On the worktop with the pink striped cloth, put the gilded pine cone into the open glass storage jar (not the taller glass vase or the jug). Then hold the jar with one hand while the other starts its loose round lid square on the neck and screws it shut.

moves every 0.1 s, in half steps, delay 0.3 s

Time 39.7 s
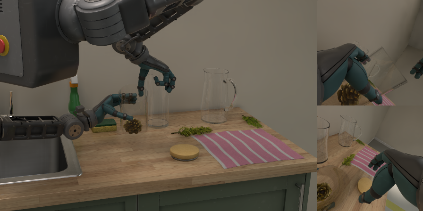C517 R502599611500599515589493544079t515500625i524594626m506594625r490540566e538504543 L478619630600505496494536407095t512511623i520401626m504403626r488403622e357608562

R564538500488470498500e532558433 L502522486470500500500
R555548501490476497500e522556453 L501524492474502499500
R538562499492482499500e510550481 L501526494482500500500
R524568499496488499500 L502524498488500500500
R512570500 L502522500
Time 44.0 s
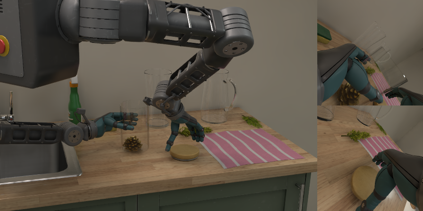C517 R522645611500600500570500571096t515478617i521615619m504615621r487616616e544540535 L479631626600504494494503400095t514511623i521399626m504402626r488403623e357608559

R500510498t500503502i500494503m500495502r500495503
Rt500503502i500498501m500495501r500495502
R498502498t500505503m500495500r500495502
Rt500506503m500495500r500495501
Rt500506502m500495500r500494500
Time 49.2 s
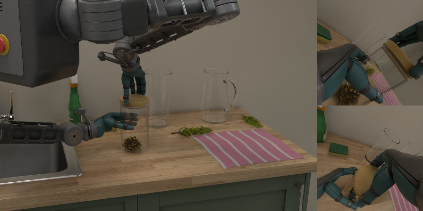C517 R478609627500600500525501597092t515492624i521598626m504600625r487597622e537523551 L479631626600504494494503400095t515511623i520399626m504402626r488403623e357607559

hold
R500500500
R500502500500510498500
R500502502500522498500
R500502502500536500500
R501504504500546500500
R502504504500554500500
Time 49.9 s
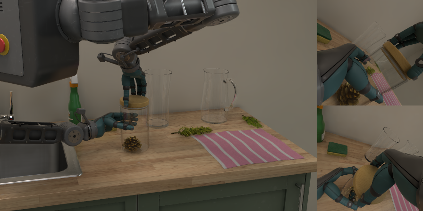C517 R479610627500600499531500595092t515492624i521598626m504600625r487597622e536523552 L479631626600504494494503400095t515511623i520399626m504402626r488404623e357607559

R501504504500554500500
R502504502498554500500
R502502502498554498500
R502502502498554498500
R502502502500554500500 Lt495471502i500512502r501507501
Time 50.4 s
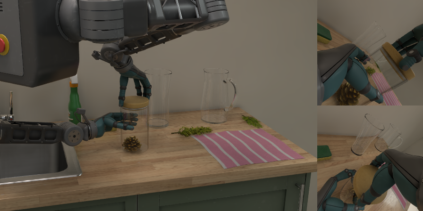C517 R479610628500600500565500576092t515492624i521598626m504600625r487598622e532527558 L479631626600504494494503400095t515511623i520399626m504402626r488404623e357607559

R504504499500554500500 L500502498
R504502499500554500500t500537502m501481500r502493501
R502502500498554500500
R502504500498554500500
R502504500500554500500
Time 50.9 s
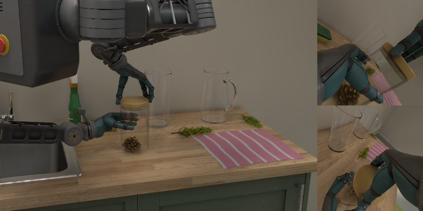C517 R481610628500600500594500533092t515492624i521598626m504600625r487598622e524533567 L479631627600504494494503400095t515511623i521399626m504402626r488403623e357607559

R504502498500554500500
R504502498500554500500
R502502498500554502500
R502504498500554502500
R502502498500554500500
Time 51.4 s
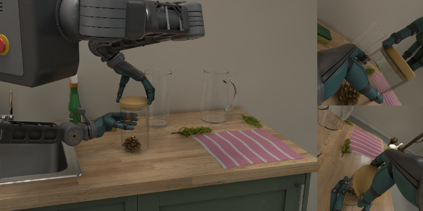C517 R482610628500600499600500491092t515492624i521598626m504600625r488597622e519537570 L479631627600504494494503400095t515511623i521399626m504402626r488403623e357607559

R502502498498554500500
R502504498500554500500
R501504496500554502500
R501502496500554500500
R501502496500554500500
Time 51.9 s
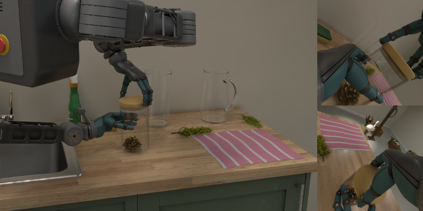C517 R483610628500600499582499443092t515492624i521598626m504600625r488597622e513544573 L479631627600504494494503400095t515511623i521399626m505402626r488403623e357607559

R501502496500554500500
R501502496500554502500
R499502496500554502500
R499502496500554500500
R499502496500554500500
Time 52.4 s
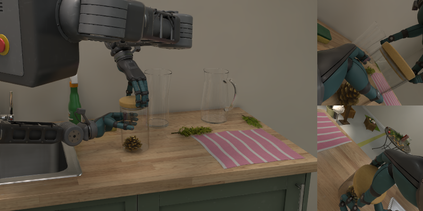C517 R483610627500600499552499414092t515492624i521598626m504600625r488597622e512545574 L479631627600503494493503400095t515511623i521399626m505402626r488404623e357607559

R499502496500554500500
R499502494500554500500
R497502494498556500500
R498502496498554502500t499536503i497485502r502494500
R498502496500554502500
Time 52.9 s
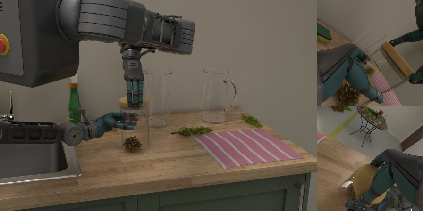C517 R484610626500600500507500400092t515492624i521598626m504600625r488597622e513548572 L479631627600503494494502400095t515511623i521399626m505402626r488404623e357607559

R498502496500554500500
R495502495500554500500
R496502497500554500500
R496502497500554500500t497536503r501493501
R496502497500554500500
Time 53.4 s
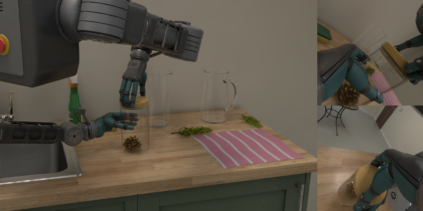C517 R483610625500600499461499408093t516491624i521598626m504600625r488597622e517551568 L479631627600503494494502400095t515511623i521399626m504402626r488404623e357607559

R494502497500554500500
R494502497500556500500
R496502499500554502500 Lt493471502r500506501
R496502499500554502500
R494502499500554500500
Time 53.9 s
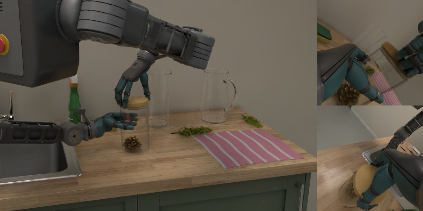C517 R482610624501600499424500436093t516491624i521598626m504599626r488597622e524554560 L479631627600504494494502400095t515511623i521399626m504403626r488404623e357607559

R494502499500554500500
R494502501500554500500
R496502501500554500500t496537503i498487502r502494500
R494500501500554500500
R494502501500552500500
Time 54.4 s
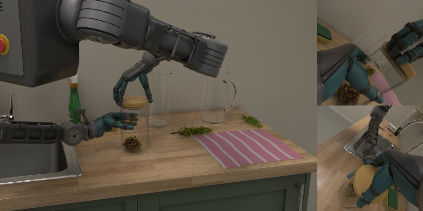C517 R481610623501600499403500478093t516491624i521598626m504599626r488597622e531557550 L479631627600504494494502400095t515511623i520399626m504402626r488404623e357607559

R494500501500544502500
R496502501500532502500
R498502500500518500500
R498502500498506500500
hold
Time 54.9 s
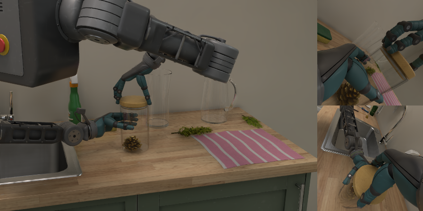C517 R480610623501600499402501520093t515491624i521598626m504599626r488597622e537558540 L479631627600504494494502400095t515511623i520399626m504402626r488404623e357607559

hold
Lt492472502i500512503
R500506500500502500500
R498512500500504500500
R498518500500508500500
R496520501500512500500
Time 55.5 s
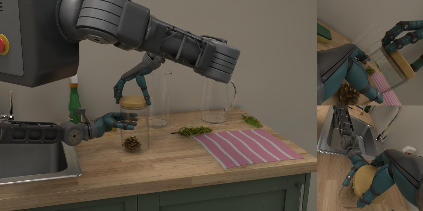C517 R480610623501600499403501526093t515491624i521597626m504599626r488597622e537558539 L479631627600504494494502400095t515511623i520400626m504402626r488403623e357607559

R496522499500514500500
R496522499500514500500t502542503i499482502m499486499r499495500
R496524501498516500500 L499502494502500500500
R498526500498516500500
R498524500498512500500
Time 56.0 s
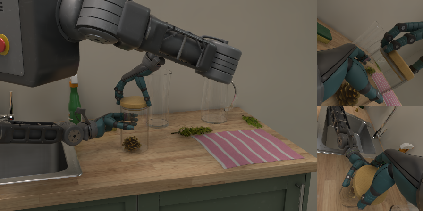C517 R480611624501600500406501535093t512489623i522596627m505598625r489596622e538558536 L479631627600504493493502400095t515511623i520400626m504402626r487403623e357607560

R498500498500496500500r500494501 L498500498500500500500
R498500498500492500500
hold
Rt500542503r501495500 L500500498
hold
